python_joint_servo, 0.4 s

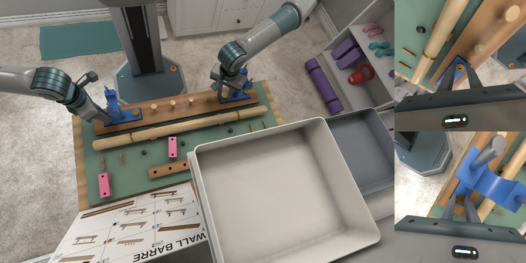R joints 75 50 -87 122 -99 79 138, 500 -194 65, -1 17 -99, 92 39 6, 27. L joints 88 54 -104 122 -103 87 -155, 497 316 65, 0 17 -98, -70 -70 -12, 35. Torso joints 652. Base. Camera 838 16 772, -27 18 -95, 25 96 11
right.servo_j([1.308, 0.873, -1.514, 2.123, -1.734, 1.373, 2.407])
right.gripper.move(0.027)
left.servo_j([1.535, 0.938, -1.813, 2.128, -1.795, 1.518, -2.698])
left.gripper.move(0.035)
torso.move(0.652)
base.move(0.000, 0.000, 0.000)

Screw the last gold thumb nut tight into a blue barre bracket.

right.servo_j([1.297, 0.874, -1.500, 2.128, -1.742, 1.380, 2.619])
right.gripper.move(0.000)
left.servo_j([1.494, 0.946, -1.758, 2.134, -1.813, 1.546, -1.647])
torso.move(0.651)
